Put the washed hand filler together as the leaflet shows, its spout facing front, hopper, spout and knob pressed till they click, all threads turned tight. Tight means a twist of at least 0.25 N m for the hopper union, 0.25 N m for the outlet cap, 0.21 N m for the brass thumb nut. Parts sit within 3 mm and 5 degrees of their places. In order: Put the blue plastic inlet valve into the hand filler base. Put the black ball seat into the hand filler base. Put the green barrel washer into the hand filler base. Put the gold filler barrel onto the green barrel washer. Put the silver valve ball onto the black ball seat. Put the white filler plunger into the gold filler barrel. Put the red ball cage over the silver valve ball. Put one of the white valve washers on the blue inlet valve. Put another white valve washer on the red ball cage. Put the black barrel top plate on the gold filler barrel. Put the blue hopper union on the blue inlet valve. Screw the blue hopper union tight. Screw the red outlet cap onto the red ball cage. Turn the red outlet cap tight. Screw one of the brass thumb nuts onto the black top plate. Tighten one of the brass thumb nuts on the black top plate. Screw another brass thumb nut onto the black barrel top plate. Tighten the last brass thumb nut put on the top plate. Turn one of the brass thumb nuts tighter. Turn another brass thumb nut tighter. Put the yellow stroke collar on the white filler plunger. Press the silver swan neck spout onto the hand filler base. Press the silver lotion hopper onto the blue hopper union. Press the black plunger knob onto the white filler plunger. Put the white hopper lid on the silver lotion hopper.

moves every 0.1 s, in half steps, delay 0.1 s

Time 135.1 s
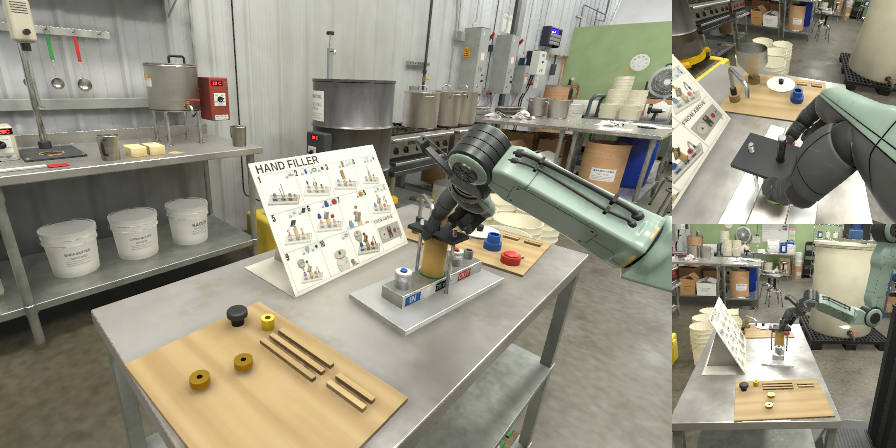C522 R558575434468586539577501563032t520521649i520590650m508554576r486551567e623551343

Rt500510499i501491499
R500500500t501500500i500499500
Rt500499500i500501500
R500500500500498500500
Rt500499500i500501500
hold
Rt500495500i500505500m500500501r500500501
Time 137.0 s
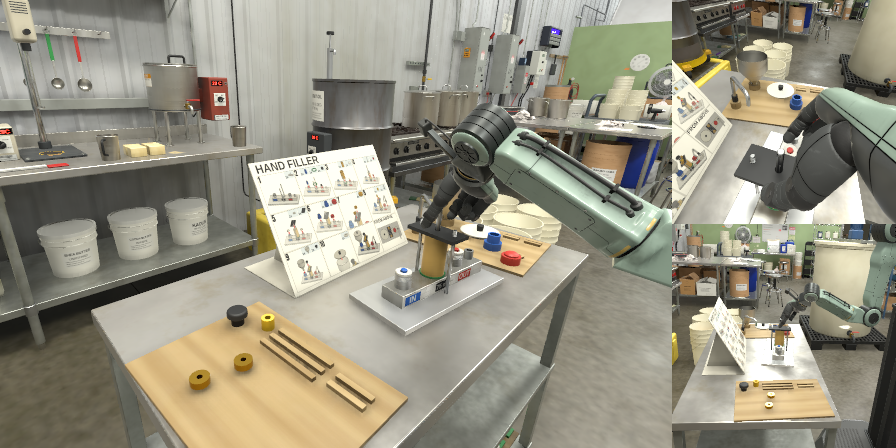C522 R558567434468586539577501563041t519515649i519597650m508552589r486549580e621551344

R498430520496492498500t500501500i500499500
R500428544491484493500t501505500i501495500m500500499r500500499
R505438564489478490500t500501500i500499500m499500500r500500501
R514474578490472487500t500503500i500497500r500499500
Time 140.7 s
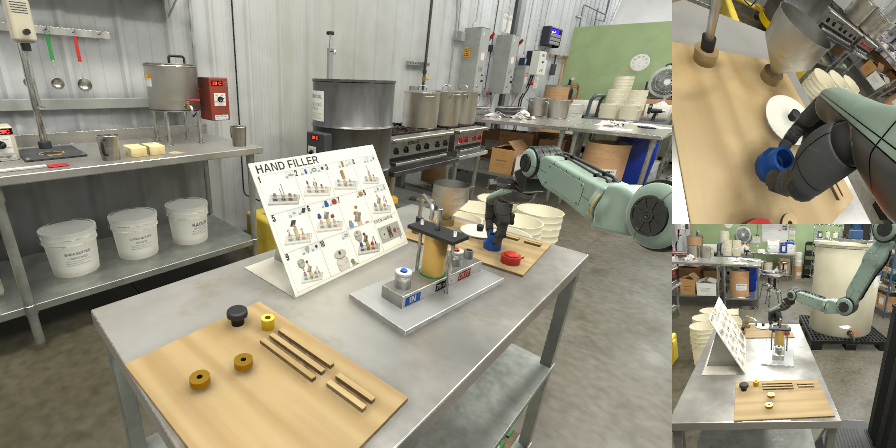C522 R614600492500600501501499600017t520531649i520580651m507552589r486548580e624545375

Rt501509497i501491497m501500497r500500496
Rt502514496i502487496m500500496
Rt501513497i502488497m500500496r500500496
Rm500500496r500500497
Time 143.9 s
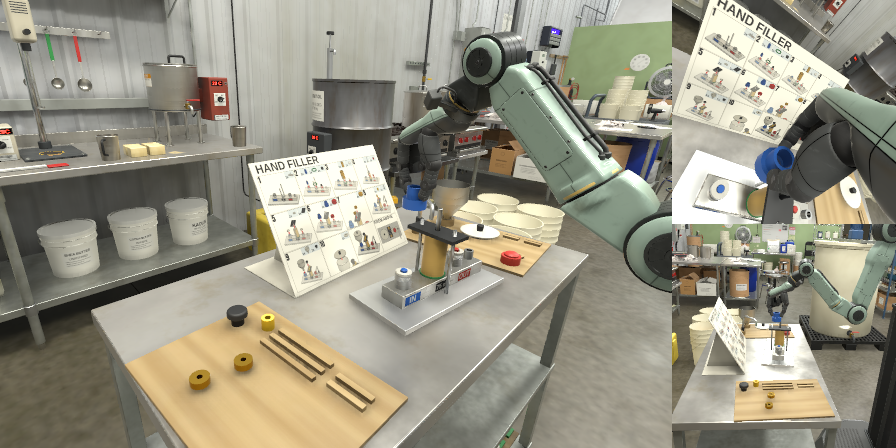C522 R542554427500600501455499589015t520532648i521579650m508553577r486551568e610548355

R487586470500494500500
R491574480t502512498m500501499r500501500
R497558490
R501544497
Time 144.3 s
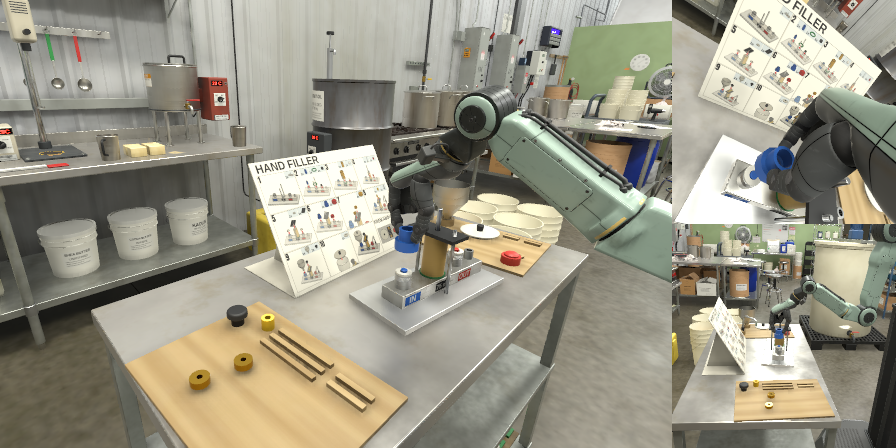C522 R539572420501600501451500587015t520532648i521579650m508554576r486551568e618550347

R500524500
hold
hold
hold
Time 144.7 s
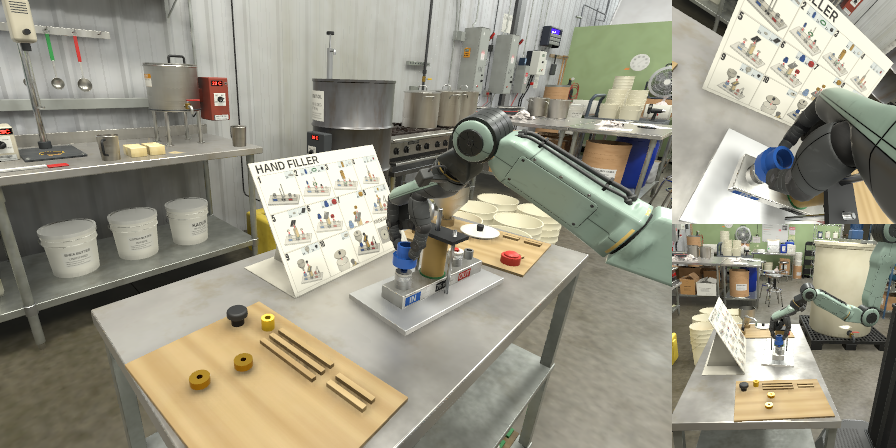C522 R538579420500600501451499587015t520532649i521579650m508554576r486552568e621551345

R501502502
R501506502
R501508502
R501510502
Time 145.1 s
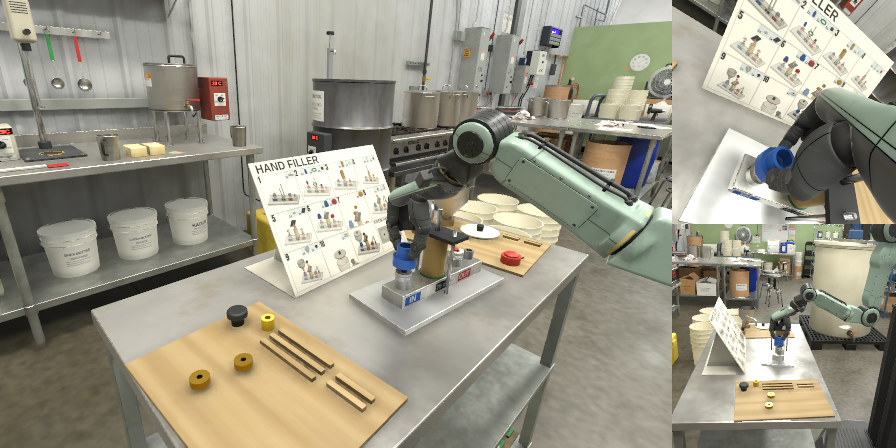C522 R539579420500600501451499587015t520532649i521579650m508554576r486552568e621551345

R500510500
R500510500
R500508500
R500508500
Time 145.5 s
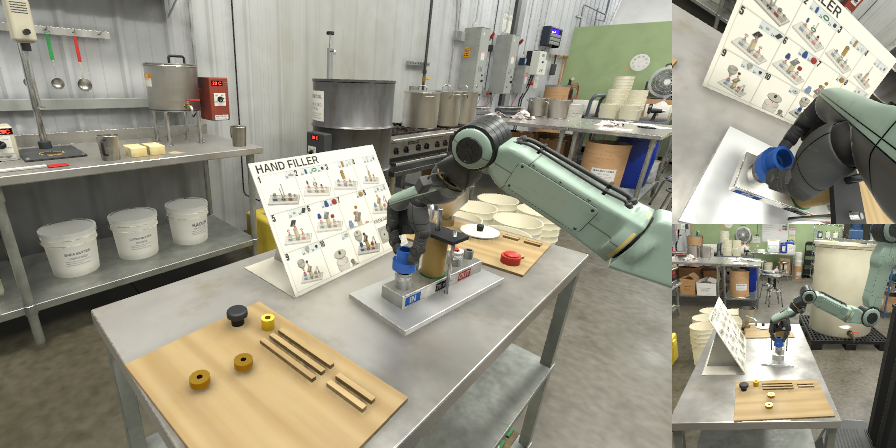C522 R539582421500600501451499587015t520532649i521579650m508554576r486552568e621551345

R500510500501498502500
R502510499
R502510499500500500500
R500512500
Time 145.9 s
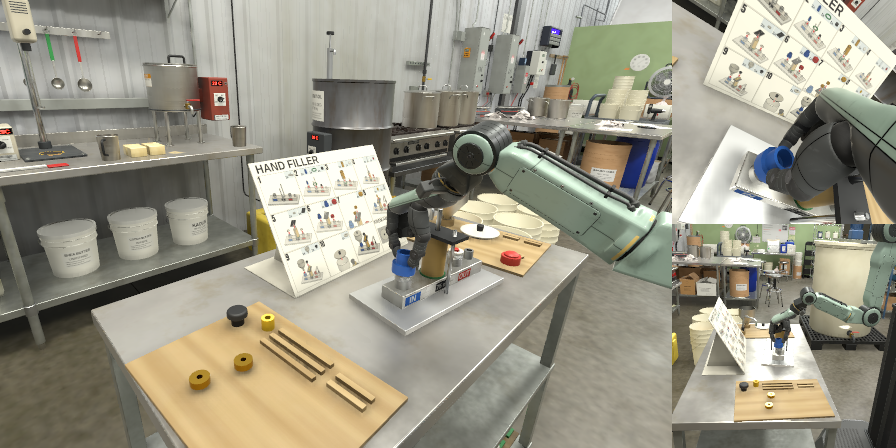C522 R539583421500600501450499587015t520532649i521579650m508554576r486552568e622551344

R500508500
hold
R500500500
hold
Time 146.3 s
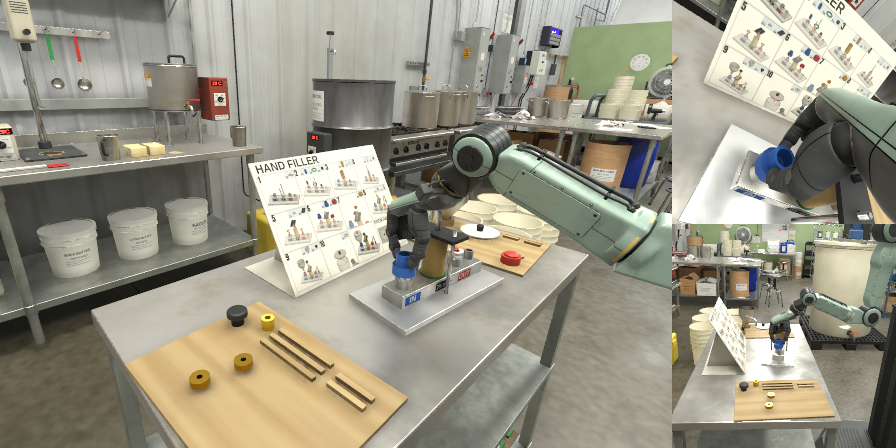C522 R539584421500600501450499587015t520532649i521579650m508554576r486552568e622551344

hold
hold
hold
hold
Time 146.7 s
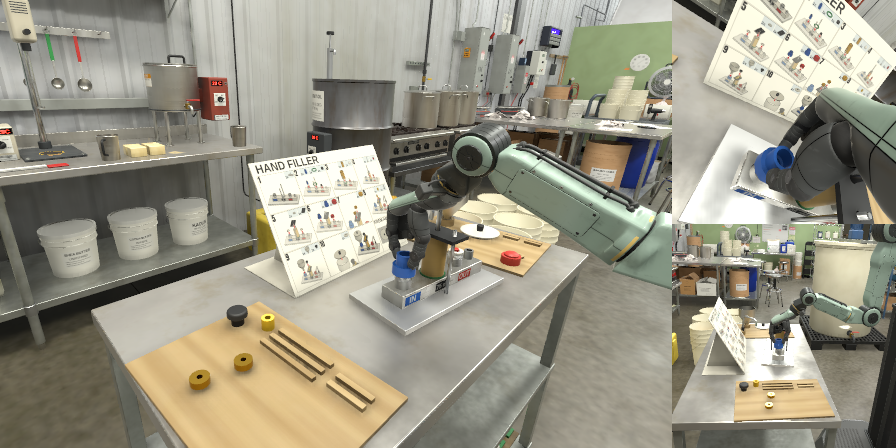C522 R539584421500600501450499587015t520532649i521579650m508554576r486552568e622551344

R500496500
R500490500
hold
hold
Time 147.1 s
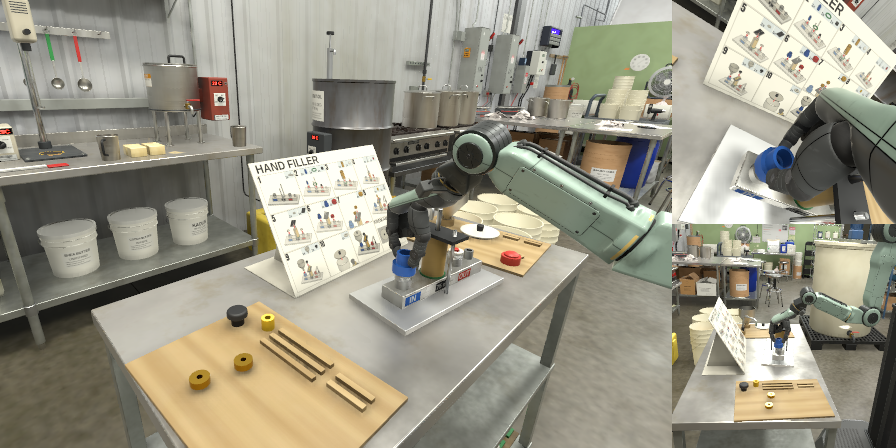C522 R539583421500600501450499587015t520532649i521579650m508554576r486552568e622551344

hold
R501498497
R500498496502500499500
R501502497
R502506499
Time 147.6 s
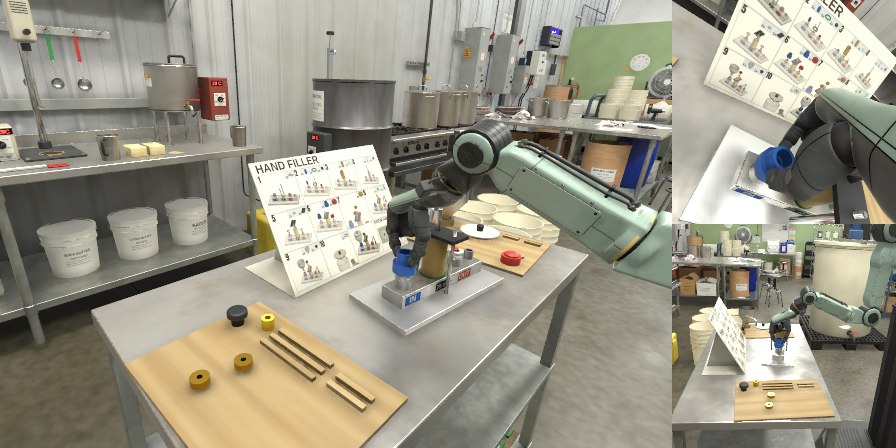C522 R539583420500600502450498587015t520532649i521579650m508554576r486552568e622551344

R502510499
R500512500
R500508500
hold
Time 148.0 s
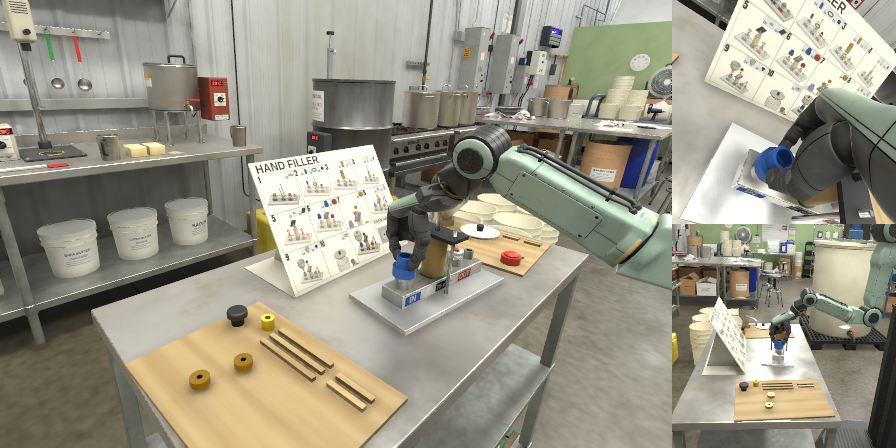C522 R539585420500600502450498587015t521533649i521579650m508554576r486552568e623551343

Rt500511497i502487496
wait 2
Rt500506499i501493499
Rt500500501i500500501
Rt500499500
R500502500501500497500i500500499
R497502499504500491500t500499499i500500499
R496500500507500484500t500499500
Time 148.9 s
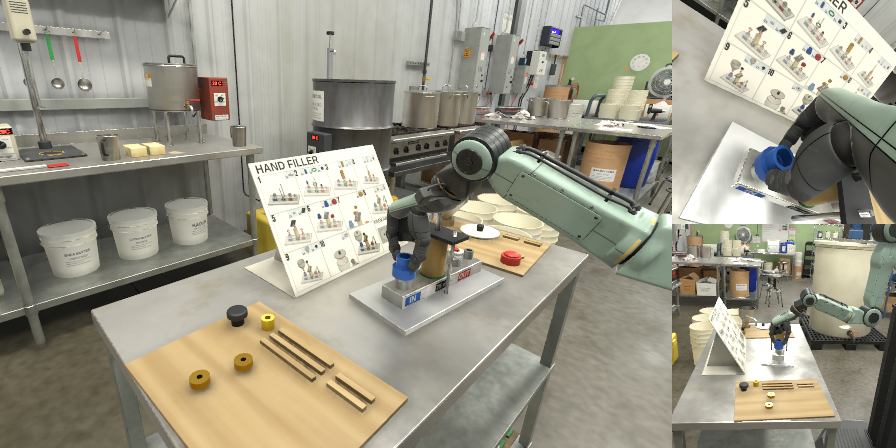C522 R539585420502600503450499587018t521531649i521581650m508554576r486552568e623551343

R496498500508500482500
R491498496508502482500
R470500488505502488500
R458500481
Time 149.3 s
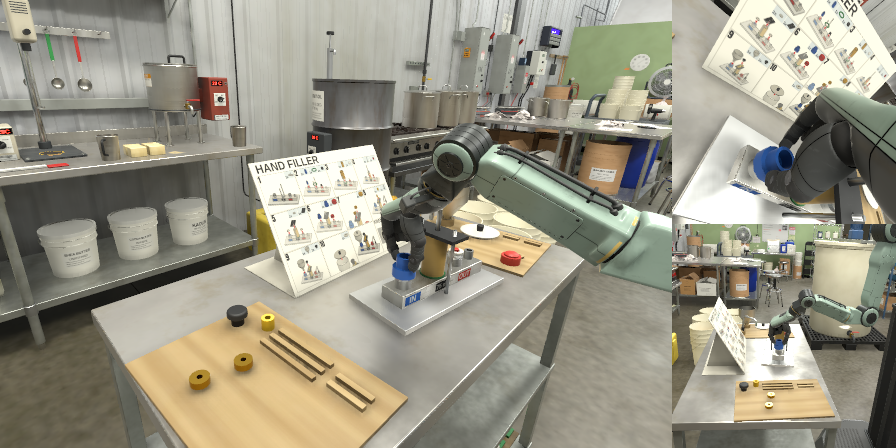C522 R537585420515599508451500587019t520530649i521581650m508554576r486552568e618550346

R499500482i500501500m500499502r500499502
R550500491m500499507r500498506
R568498520t499500500r500499506
R553500546i499495499m500500507r500499506
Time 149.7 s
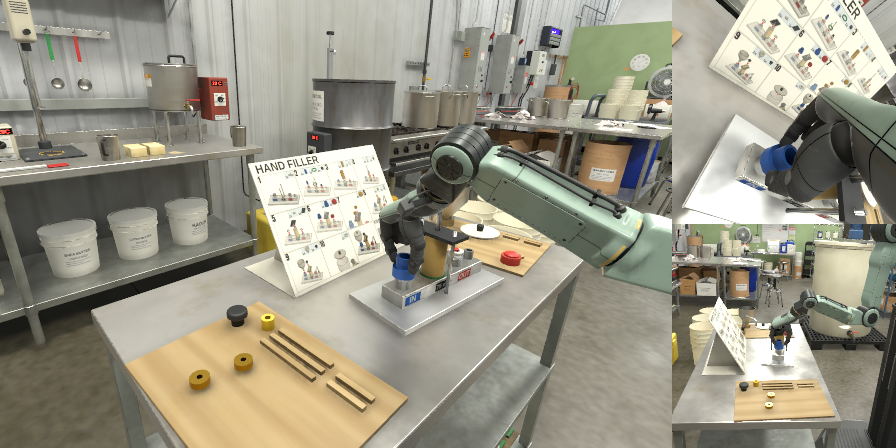C522 R539585417515598509450500587023t521530649i521590651m508553580r486550572e619551345

R497502539i499491499m500499505r500499504
R443500518i500497500m500500503r500499504
R430500481i500499500m500500503
R451500452t505505500
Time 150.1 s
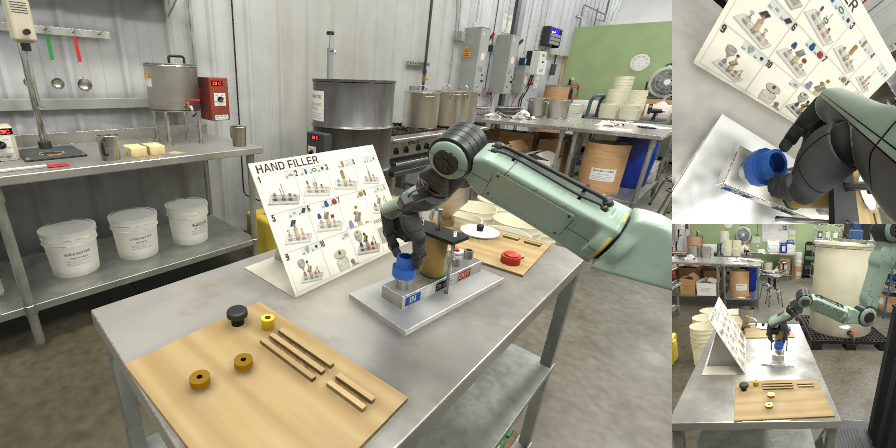C522 R537585423516598508451501587026t512522649i520581650m508552586r486549578e616550347

R502498460t509512499i500501500r500500501
R556500485t503505499m500500501
R569500522t500501500m499500501
R553502546i499494499r500500501
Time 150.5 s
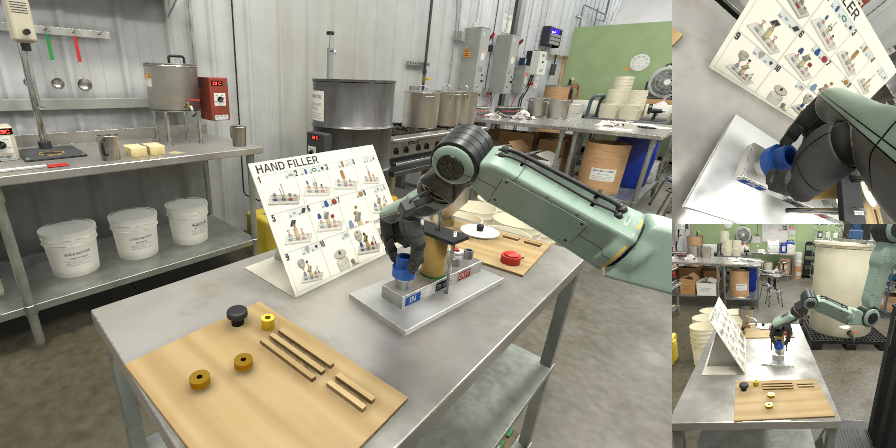C522 R539585417515598509450500587021t521532648i520590651m508552588r486549579e619551345

R496502537i500491499m500500501
R442500516i500497500
R432502480i500499500
R450500455i500501500
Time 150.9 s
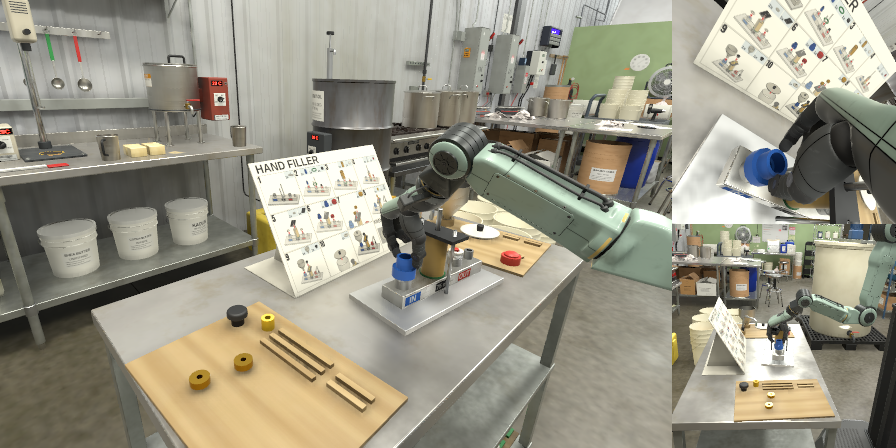C522 R537585423516598508451501587025t512522649i520581650m508552589r486549580e616550347

R503498461t509511499
R555500483t503505499
R568500520t500501500
R553502546t499499500i499494499
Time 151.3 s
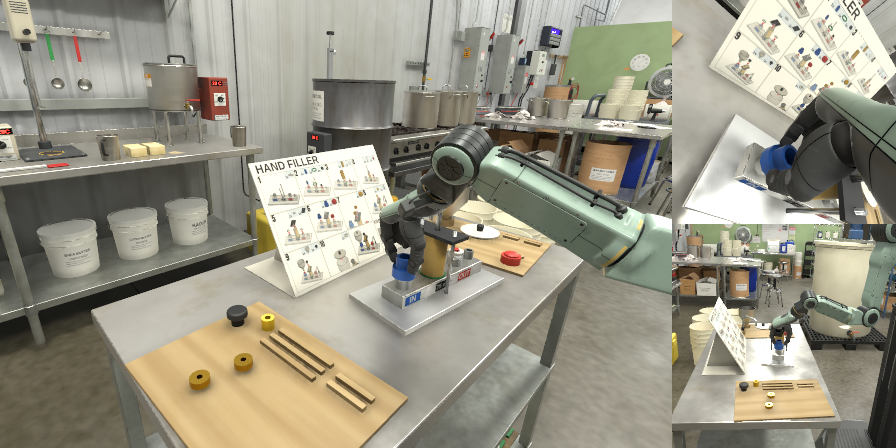C522 R539585417515598509450500587020t520532648i520590651m508552589r486549580e619551345

R497502539i500491498
R444500515i500497500
R432502480i500500501
R450500455i500501500
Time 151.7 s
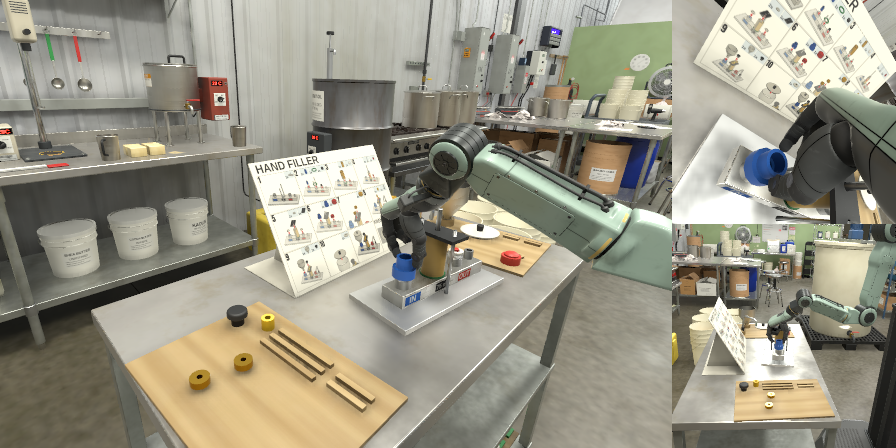C522 R537585423516598508451501587025t512523649i520581650m508552589r486549580e616550347

R503498461t509511500
R556500485t503505500
R568500520t501501500
R553502546t499499500
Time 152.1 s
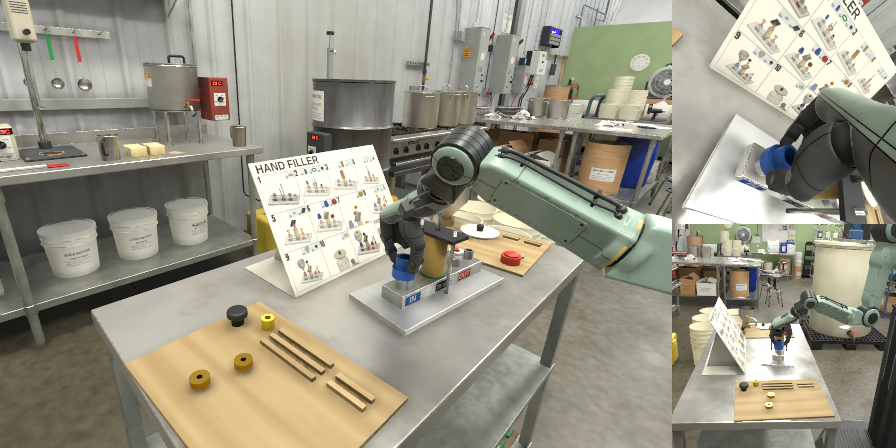C522 R539585417515598509450500587021t520532649i520590651m508552589r486549580e619551345

R496502537i500491499
R444500515i500497500
R432502480i500499500
R450500455
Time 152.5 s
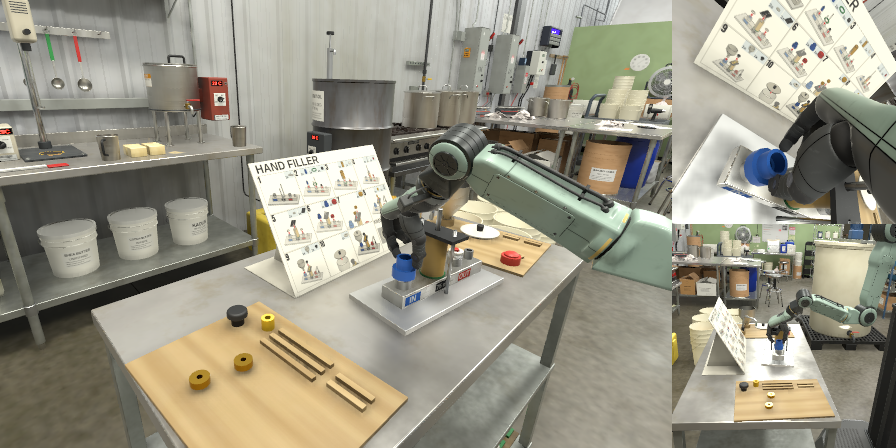C522 R537585423516598508451501587025t512523649i520581650m508552589r486549580e616550347

R503498461t510511499i500501500
R556500485t504505499
R568500520t501501500
R559502544t499499500i499494499
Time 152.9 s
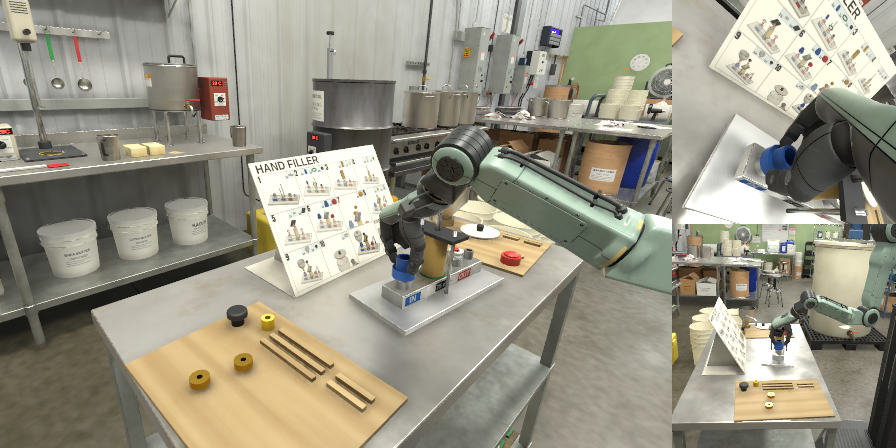C522 R539585417515598509450500587021t521532648i521590651m508552589r486549580e619551345

R532502534i500491499
Ri500497500
Ri500500501
Ri500501500
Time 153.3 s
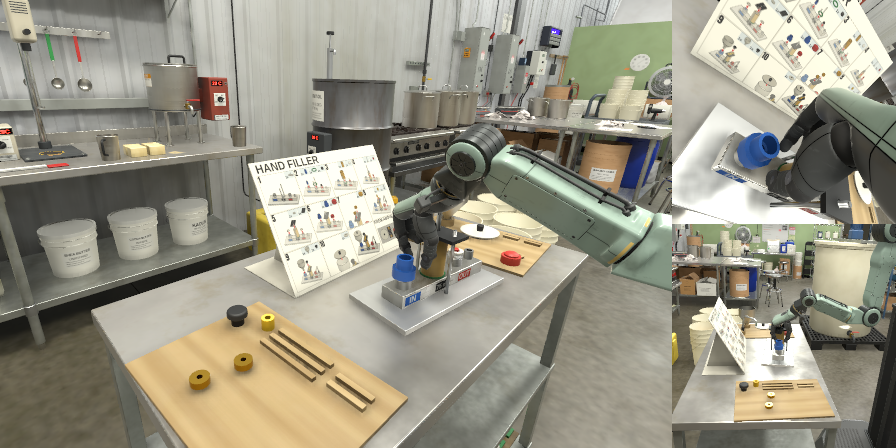C522 R545585423516598509450500587017t520531648i520581650m508552589r486548579e621551344

R499504503r500500501
R470506508
R441508510497502502500r500500502
R437504484r500500501
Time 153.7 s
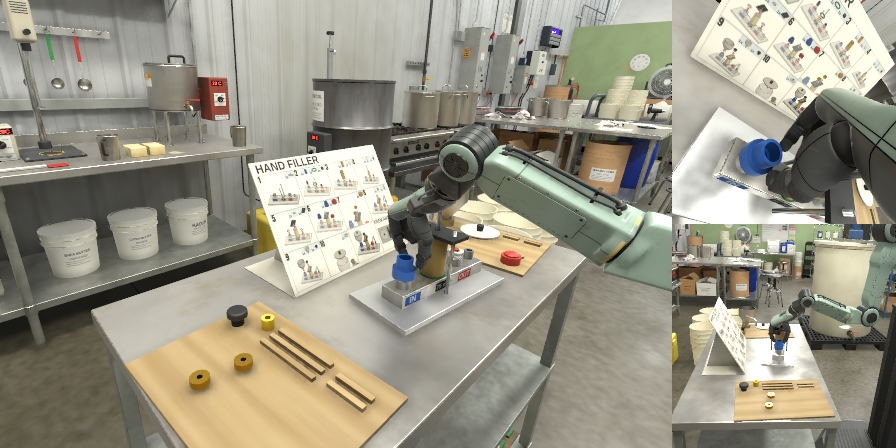C522 R541586424516598509451500587018t519530648i520582650m508552589r486548580e619551345

R453500456
R499498459t510511500r500500499
R553500483
R567502518t501502500
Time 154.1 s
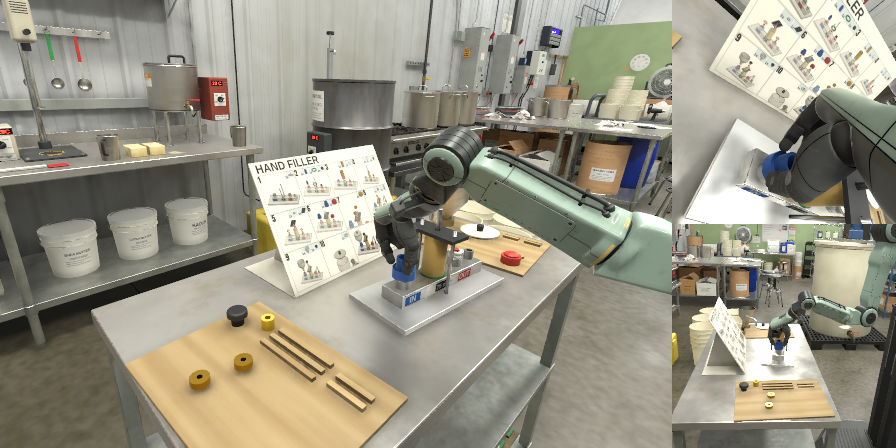C522 R537586417515598508451500587018t520531649i520583650m508552589r486548580e617550346

R553502546t499499500
R497500539i500492499
R444500515i500498500
R434502483
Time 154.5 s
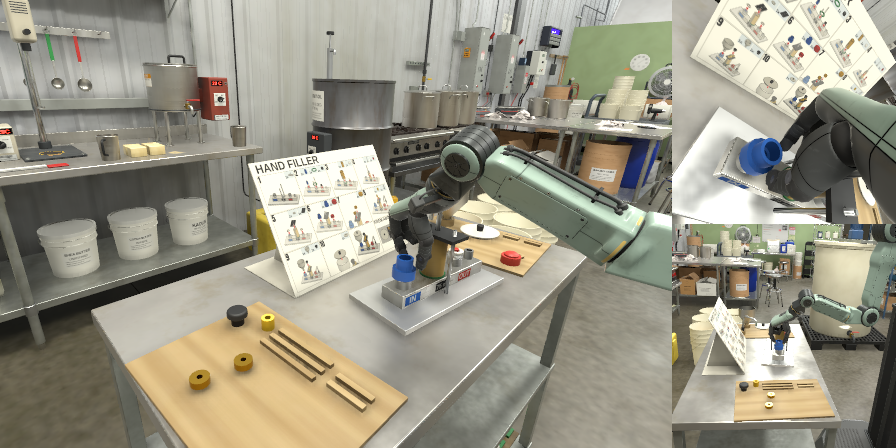C522 R541586424515599508451500587018t519530649i520581650m508552589r486548579e620551345

R451500457
R500500461t510511500
R553500483
R567500519t501501500
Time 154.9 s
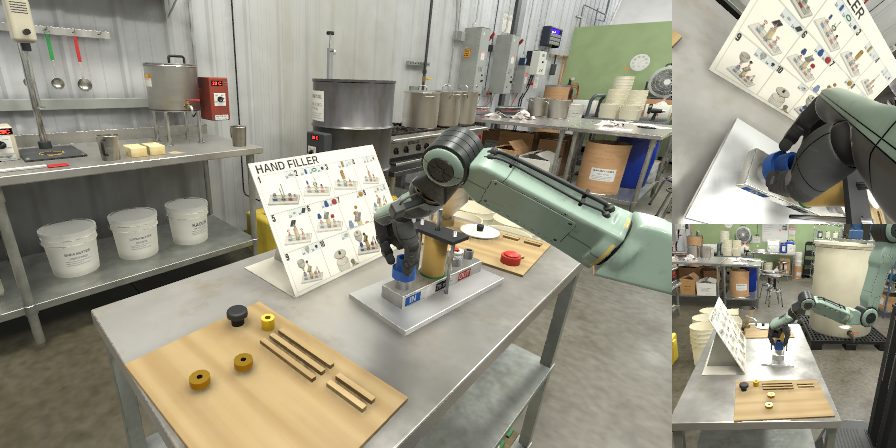C522 R537586417515599508451500587018t520531649i520583650m508552589r486548580e617550346

R553502546t499499500
R496502537i500492499
R444502515i500498500
R434502483
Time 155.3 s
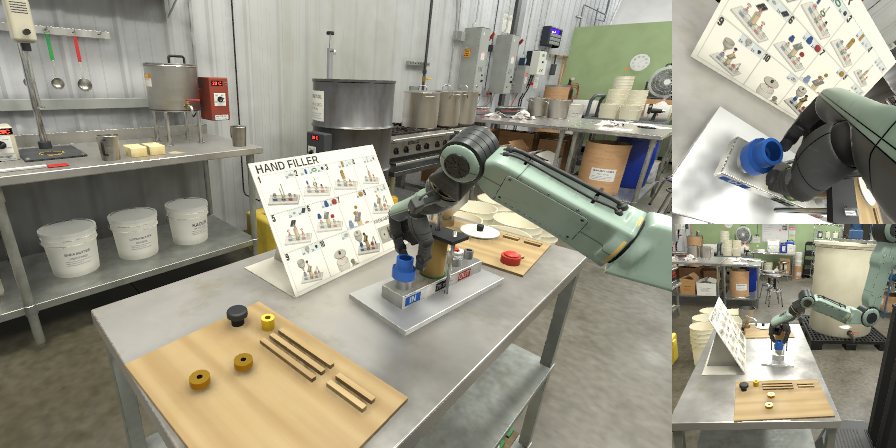C522 R541586424515599508451500587017t519530649i520581650m508552589r486548579e620551345

R451498457i500501500
R500498461t510510500
R554498484t504506499
R567502519t501501500
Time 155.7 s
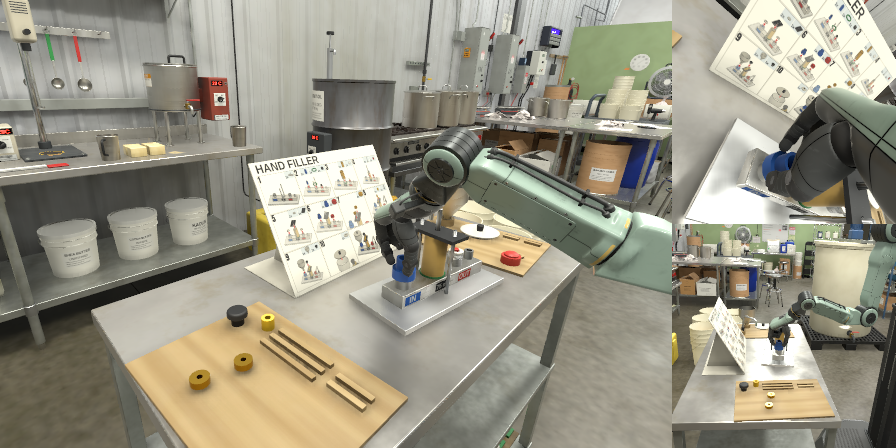C522 R537586417515599508451500587018t520531649i520583650m508552589r486548580e617550346

R553504546t499500500
R496502537t499499500i500492499
R444500515i499498500
R433500484
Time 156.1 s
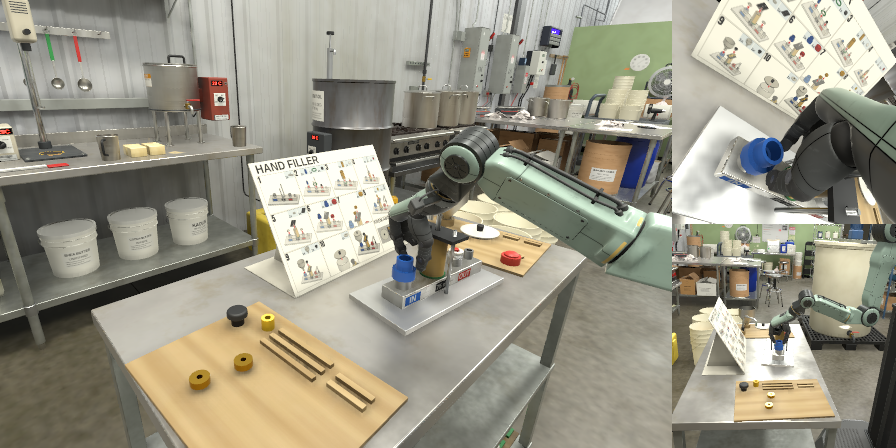C522 R543586423515599508451500587017t520531649i520582650m508552589r486547579e620551345

R451498457i500501500
R502498460t510511500
R554500484
R567502519t501501500
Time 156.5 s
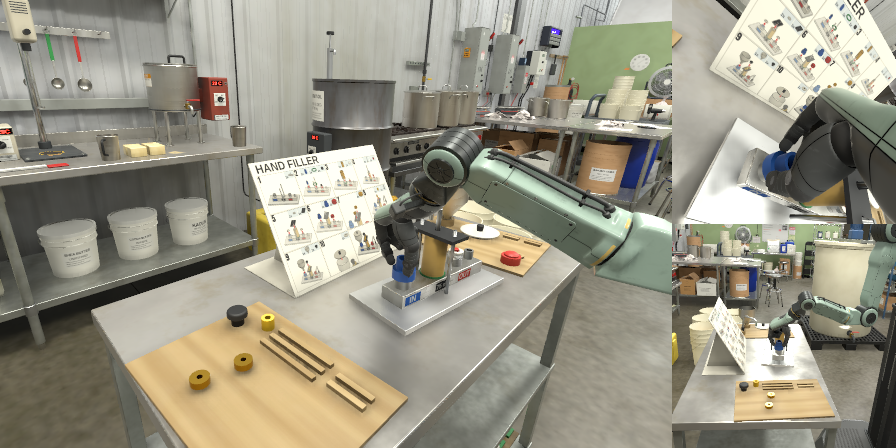C522 R537586417515599508451500587018t520531649i520583650m508552589r486548580e617550346

R553504546t499499500
R495502538i500492499
R444500515i500498500
R434500483
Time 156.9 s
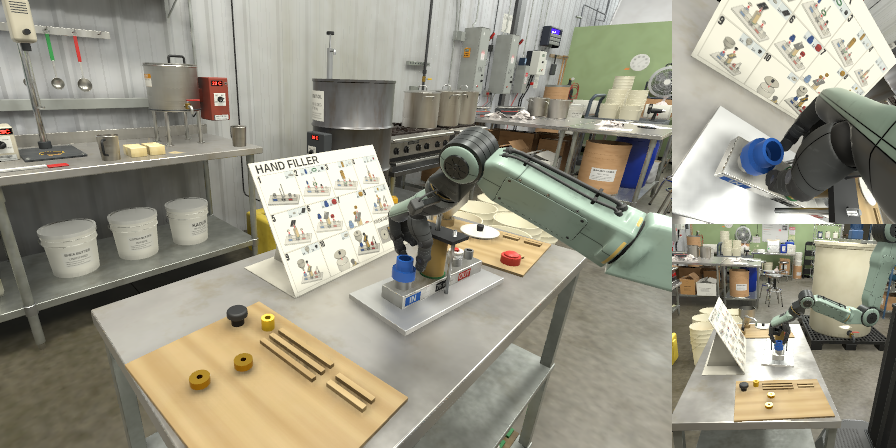C522 R541586424515599508451500587018t519530649i520581650m508552589r486548579e620551345

R451498457
R500498461t509511499
R554500484
R567500519t501501500
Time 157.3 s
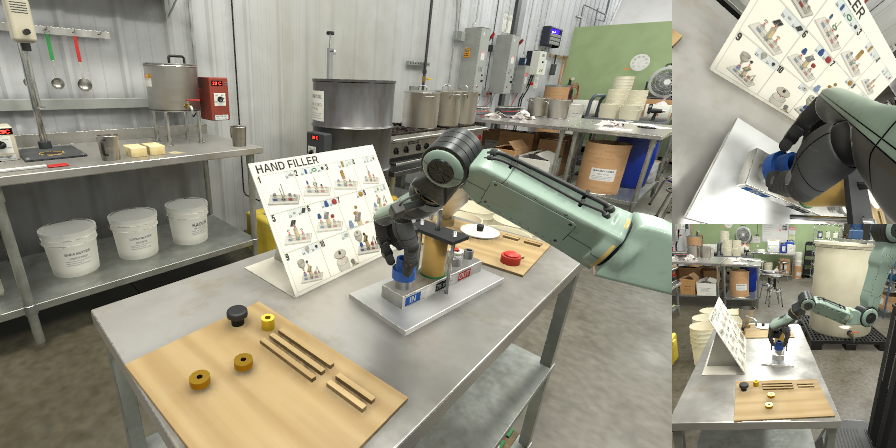C522 R537587417515599508451500587018t520531649i520583651m508552589r486548580e617550346

R553502546t499499500
R496502537i500493498
R444502515i500498499
R433500484
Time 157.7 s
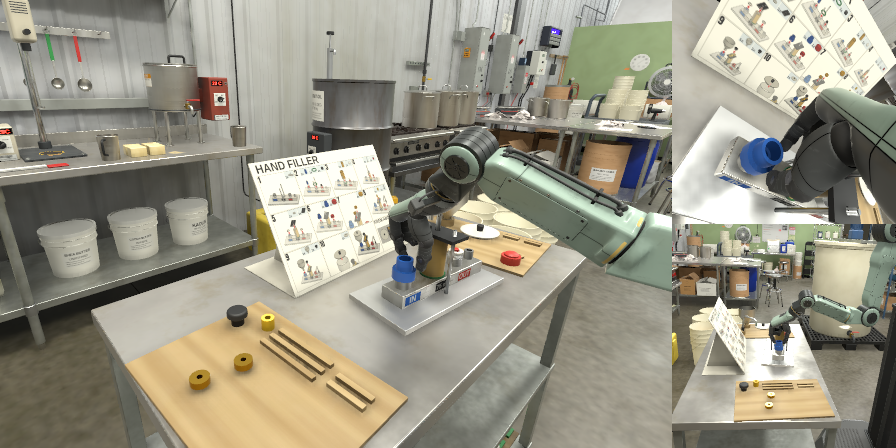C522 R541587424515599508451500587018t519530649i520581650m508552589r486548579e620551345

R450498460t505504500i500501501
R493498476t511511500
R534498506
R535500512t501502500
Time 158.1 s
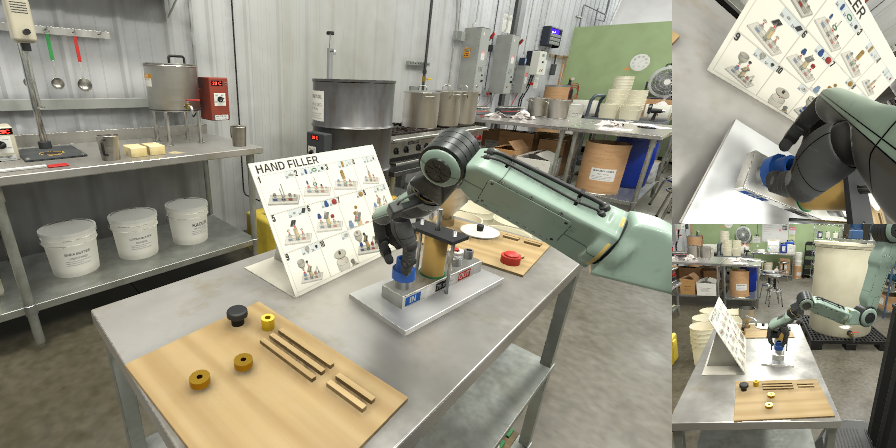C522 R536587419515598508451501587018t521531649i520582650m508552589r486548580e616550347

R516500507t497501500
Rt497501500
Rt497501499
R499500498500498500500t497501499i499500499
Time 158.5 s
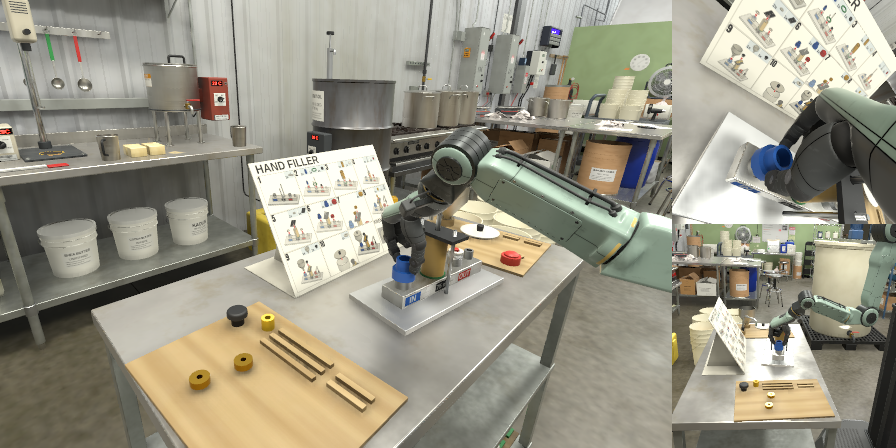C522 R539587421515599508451501587019t520530649i520582650m508552589r486548580e618550346

R500500500500486500500t498497499i499504499
R500500500502472499500t499493500i499508500
R499502498502466499500t499490500i499509501
R498502497501466502500t501494500i500505500
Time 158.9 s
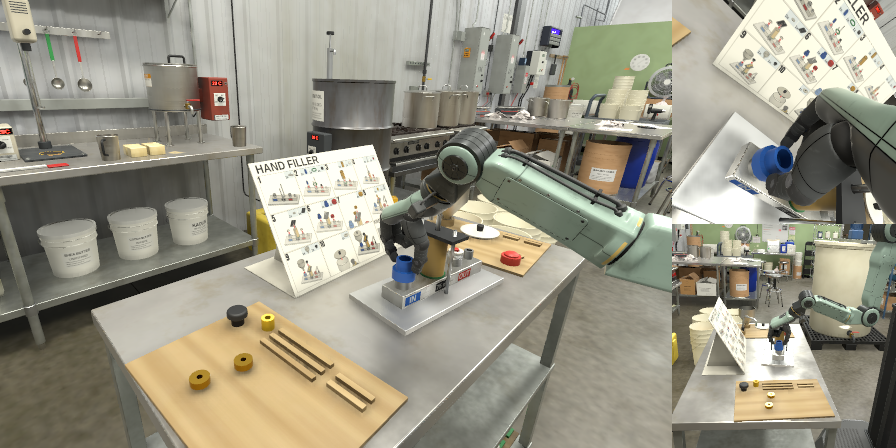C522 R539587420514598510439500579026t518525648i519588650m508552589r486548580e620551345

R498500497501466502500
R499502498500468500500
R500510500500482500500
R500518500500494500500
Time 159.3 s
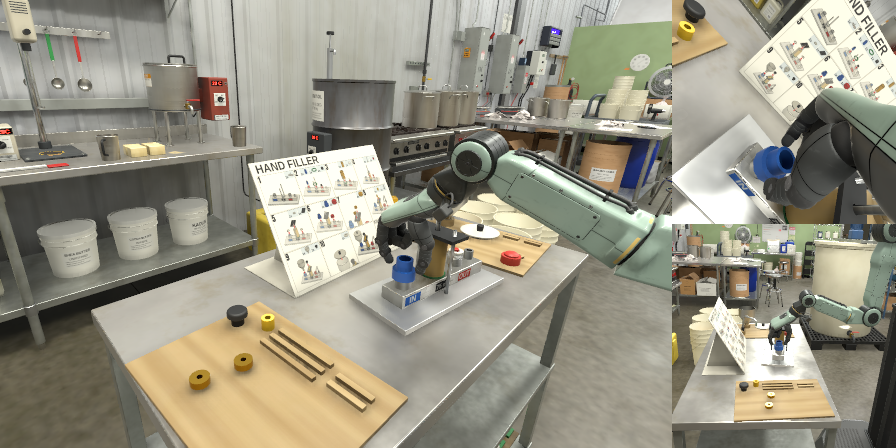C522 R538587420511598514422500563032t519521648i520591650m508552589r486548580e622551344

R499518498
R500512500
R500508500
hold
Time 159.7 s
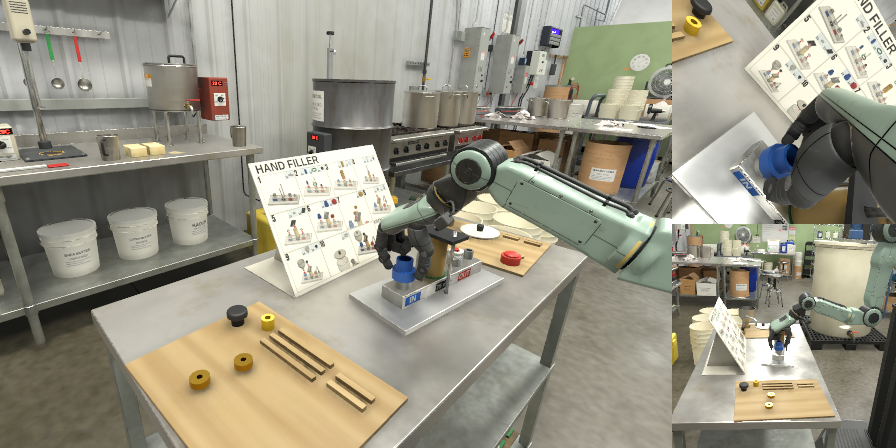C522 R538591420511598514421500562032t519521648i520591650m508552589r486548580e623551343

R500500500
hold
Rt501502500i500499500
Rt501505500i500496500
Rt500505500
Rt500499500i500496500
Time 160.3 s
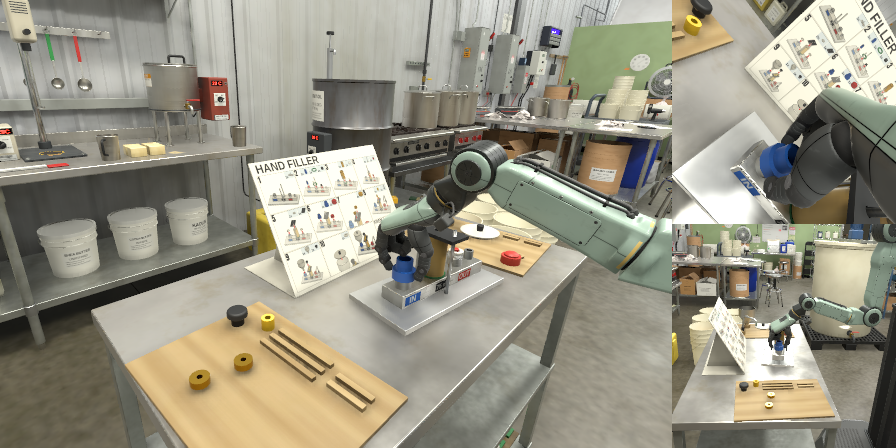C522 R538591420511598514421500562029t520523648i520588650m508552589r486548580e623551343

Ri500496500
Ri500496500
R500500500t500504500
Rt501515498i502488497m500500497r500501498
Rt502524495i503479494m500500496r500500496
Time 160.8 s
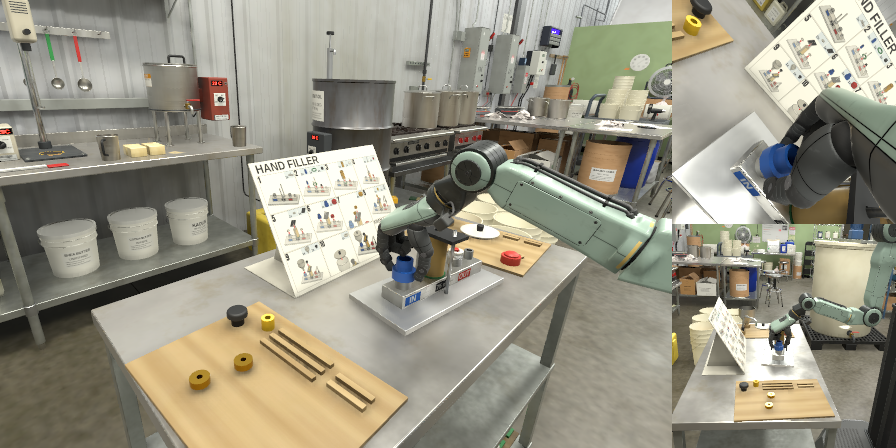C522 R538591420511598514421500562028t519522648i520585650m508552589r486548580e623551343

Rt502526494i504475493m500500496
Rt502526494i504474493m500500496r500500497
Rt502526494m500500496r500500497
Rm500500496r500500497
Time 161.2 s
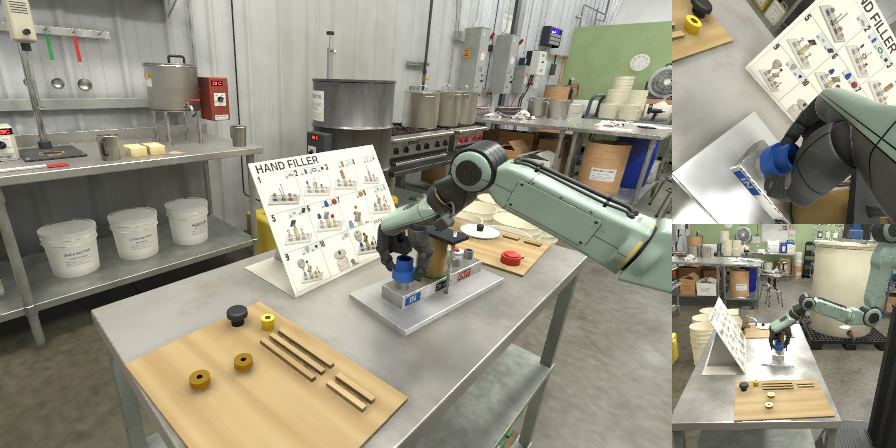C522 R538591420511598514421500562025t520525648i520584650m508552584r486548575e623551343

Rm500500496r500501497
Rm500500496r500501497
R500500500500502500500
R500498500500516500500m500501497r500501497
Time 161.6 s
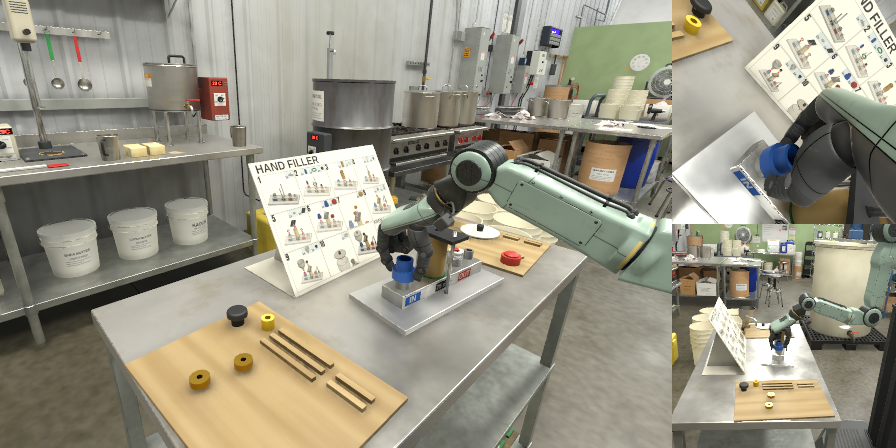C522 R538591420511598514421500562025t520525648i520584650m508553579r486549571e623551343

R500498500500530500500
R498500501500536500500
R498500501500536500500r500502498
R500498500500536500500
